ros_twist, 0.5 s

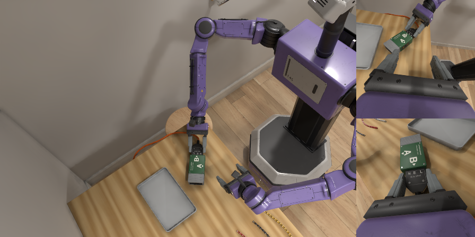R 605 -131 35, 56 61 -57, 74 -67 0, 53. L 599 80 152, -8 -81 -59, -99 11 -1, 84. Camera 911 414 1447, -21 -45 -87, -79 60 -12

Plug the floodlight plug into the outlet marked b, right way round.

right_twist: {linear: {x: 0.001, y: 0.001, z: 0.000}, angular: {x: 0.00, y: 0.00, z: -0.03}}
right_gripper: {position: 0.043}
left_twist: {linear: {x: 0.000, y: 0.000, z: 0.000}, angular: {x: 0.00, y: 0.00, z: 0.00}}
left_gripper: {position: 0.084}
